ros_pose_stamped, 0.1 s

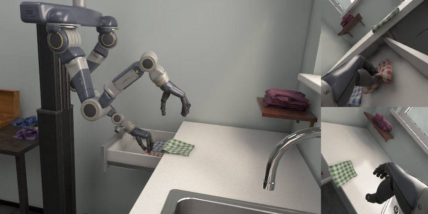R 536 -152 1126, 0 0 -100, 91 42 0, 65, tips 15 7 124, 21 87 126, 4 86 125, -12 87 122, -28 89 109. L 352 124 818, 36 -1 -93, -93 0 -36, 0, tips 14 -39 125, 22 -53 126, 5 -54 127, -13 -47 122, -27 -49 110. Base. Camera 749 -1254 1442, -23 94 -25, 97 25 5
right_pose: {position: {x: 0.5361, y: -0.1519, z: 1.1264}, orientation: {x: -0.536, y: -0.844, z: -0.001, w: 0.001}}
right_gripper: {position: 0.0647}
right_thumb: {thumb_x: 0.0150, thumb_y: 0.0068, thumb_z: 0.1244}
right_index: {index_x: 0.0207, index_y: 0.0866, index_z: 0.1255}
right_middle: {middle_x: 0.0038, middle_y: 0.0865, middle_z: 0.1251}
right_ring: {ring_x: -0.0121, ring_y: 0.0867, ring_z: 0.1219}
right_little: {little_x: -0.0279, little_y: 0.0889, little_z: 0.1092}
left_pose: {position: {x: 0.3524, y: 0.1236, z: 0.8176}, orientation: {x: -0.695, y: 0.696, z: -0.132, w: 0.127}}
left_gripper: {position: 0.0000}
left_thumb: {thumb_x: 0.0139, thumb_y: -0.0393, thumb_z: 0.1253}
left_index: {index_x: 0.0225, index_y: -0.0532, index_z: 0.1264}
left_middle: {middle_x: 0.0050, middle_y: -0.0541, middle_z: 0.1267}
left_ring: {ring_x: -0.0129, ring_y: -0.0472, ring_z: 0.1220}
left_little: {little_x: -0.0275, little_y: -0.0490, little_z: 0.1096}
base: {forward: 0.0000, left: 0.0000, turn_left: 0.000}

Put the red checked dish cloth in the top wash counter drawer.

right_pose: {position: {x: 0.5361, y: -0.1519, z: 1.1264}, orientation: {x: -0.536, y: -0.844, z: -0.001, w: 0.002}}
right_gripper: {position: 0.0648}
right_index: {index_x: 0.0206, index_y: 0.0868, index_z: 0.1255}
right_middle: {middle_x: 0.0039, middle_y: 0.0867, middle_z: 0.1252}
right_ring: {ring_x: -0.0121, ring_y: 0.0869, ring_z: 0.1220}
right_little: {little_x: -0.0277, little_y: 0.0888, little_z: 0.1092}
left_pose: {position: {x: 0.3543, y: 0.1242, z: 0.8131}, orientation: {x: -0.695, y: 0.696, z: -0.128, w: 0.125}}
left_thumb: {thumb_x: 0.0212, thumb_y: -0.0825, thumb_z: 0.1001}
left_index: {index_x: 0.0181, index_y: -0.0281, index_z: 0.1137}
left_middle: {middle_x: 0.0045, middle_y: -0.0399, middle_z: 0.1184}
left_ring: {ring_x: -0.0128, ring_y: -0.0469, ring_z: 0.1218}
left_little: {little_x: -0.0279, little_y: -0.0498, little_z: 0.1095}
